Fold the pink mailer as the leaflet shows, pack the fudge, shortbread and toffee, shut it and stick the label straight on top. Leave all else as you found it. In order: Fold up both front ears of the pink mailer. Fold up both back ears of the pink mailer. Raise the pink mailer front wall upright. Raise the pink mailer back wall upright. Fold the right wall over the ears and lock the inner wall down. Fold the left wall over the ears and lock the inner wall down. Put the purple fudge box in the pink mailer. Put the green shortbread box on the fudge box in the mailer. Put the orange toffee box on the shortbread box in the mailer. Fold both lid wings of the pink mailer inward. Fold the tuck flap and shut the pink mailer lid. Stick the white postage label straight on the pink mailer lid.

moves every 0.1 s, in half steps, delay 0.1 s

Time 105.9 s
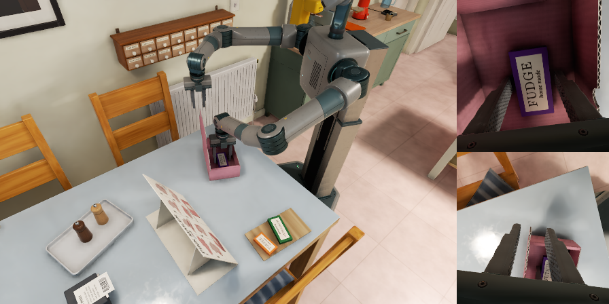C545 R468716557498599514598500518039e499653627 L498775515499600500598501519068e546678452

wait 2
L503474500
L503432500
L501392498
L502372501e493428487
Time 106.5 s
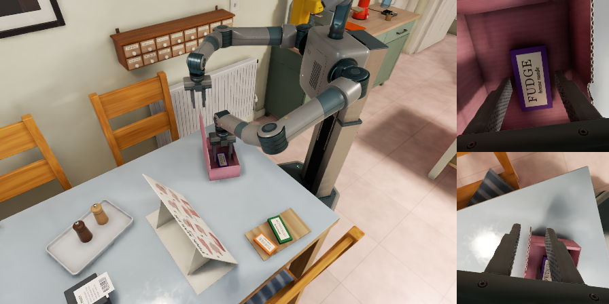C545 R468716557498599514598500518039e499653627 L498767515499600500598501519068e546673450

L507378491e499430482
L518398474e511440470
L534430448500498497503e534456445
L553464417500496497500
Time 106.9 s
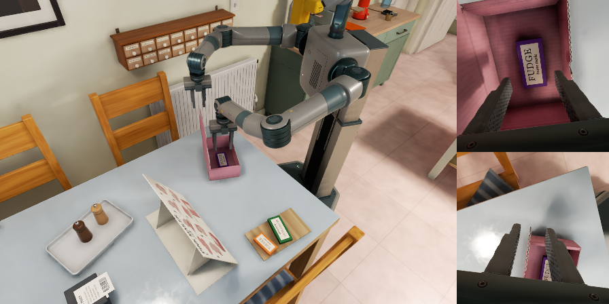C545 R468716557498599514598500518039e499653627 L500749512499600500598501519068e548662444

L562488396500496500504
L570500387500496500500
L571504385500496500505
L571504385e593492418
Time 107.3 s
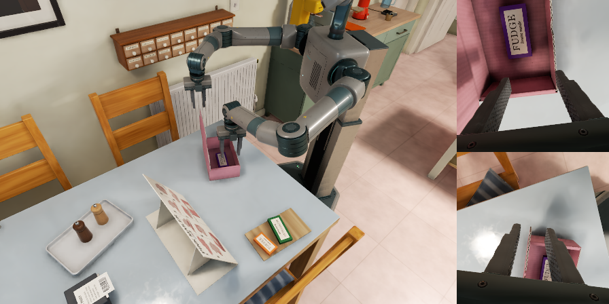C545 R468716556498599514598500518039e499653627 L511747493499600500598501521073e563660428

L571504385498496499500
L570502384498494499500
L571502385498494499503
L571504385500494500500
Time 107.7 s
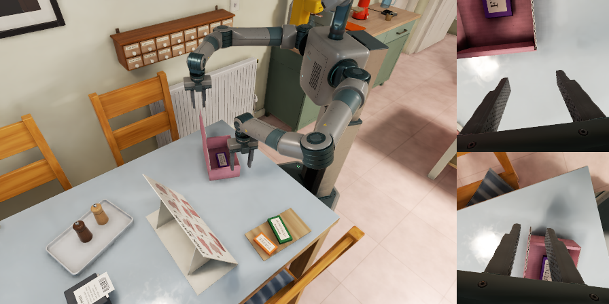C545 R468716556498599514598500518039e499654627 L522748474499600500597501524076e581659415

L570504387
L570504387500496500500e612492453
L570504387498496499503e608490461
L570502387498494499500e609488467
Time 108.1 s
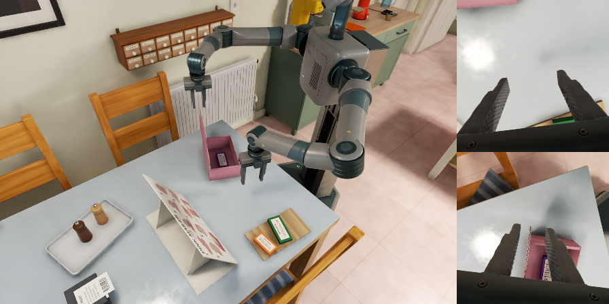C545 R468716556498599514598500518039e499653627 L534749454499600500596501527079e601658406

L570502387
L571502385500496500500
L571504385500496500500
L571504385498494499500
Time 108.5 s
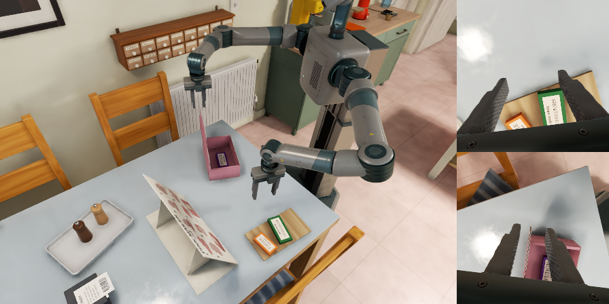C545 R468716556498599514598500518039e499653627 L546750434499600501596501529079e621657401

L570504387498494499504
L567506390
L557526407500496500500
L540558437
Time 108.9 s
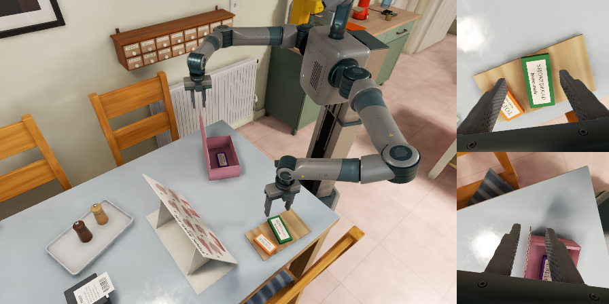C545 R468716556498599514598500518039e499653627 L557752415499600501595500532083e637656401

L523568465
L508548486
L502520497
hold
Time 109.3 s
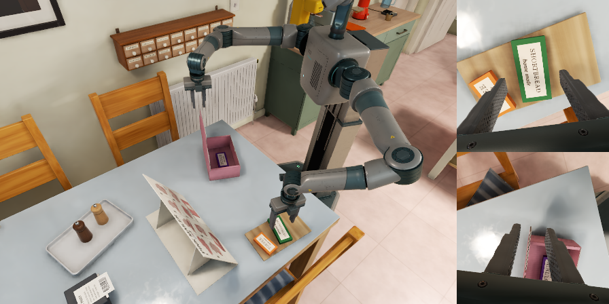C545 R467716556498599514598500518039e499653627 L560762410500600501595500532083e637658401

hold
hold
hold
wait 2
L501496506
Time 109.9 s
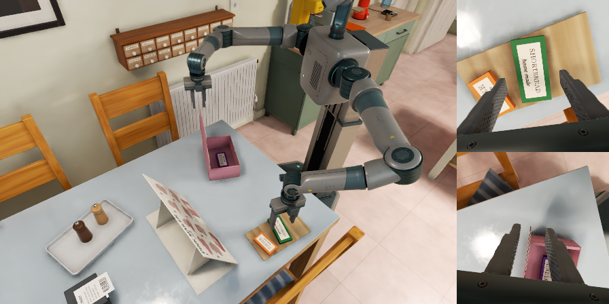C545 R468716556498599514598500518039e499653627 L560762410500600501595500532083e637658401

hold
hold
hold
hold
L500514503
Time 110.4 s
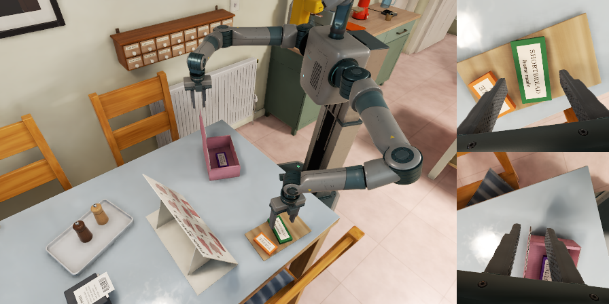C545 R468716556498599514598500518039e499653627 L560761411500600500595500532083e637658401

L499530504
L499544504
L499546504e472510500
L500548503e469508501
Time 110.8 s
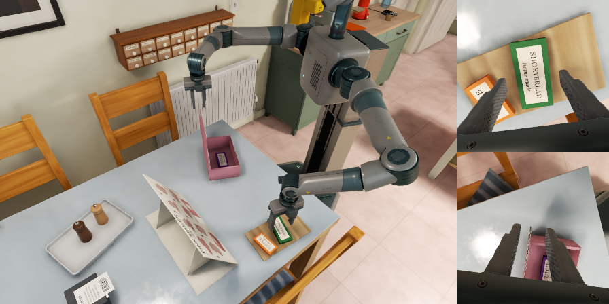C545 R468716556498599514598500518039e499653627 L560768411500600501595500532083e634659401

L500544503e473512502
L503530502e479508501
Le489508501
L502502501
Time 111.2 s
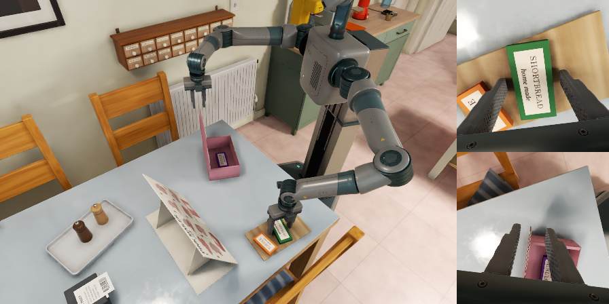C545 R468716556498599514598500518039e499654627 L559774411500600501595500532083e631661401

L502498501499500502495
hold
L502498501500500500495
hold
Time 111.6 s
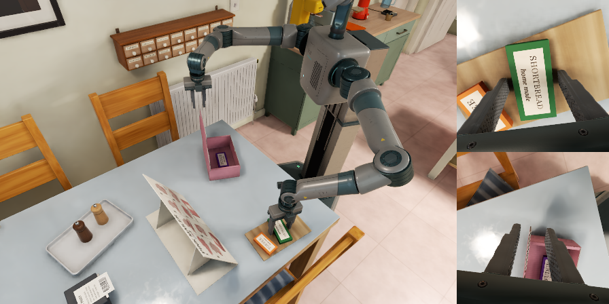C545 R468716556498599514598500518039e499653627 L560774411499600500595501532073e631661401

L500498503500500500495
hold
L502496504500500500495
hold
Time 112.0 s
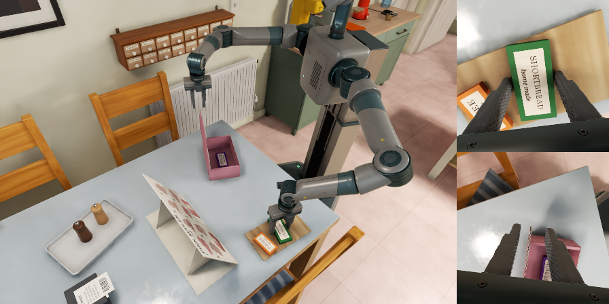C545 R468716556498599514598500518039e499653627 L559774411499600500595500532063e631661401

L502496501500500500495
hold
L502498501497500500495
hold
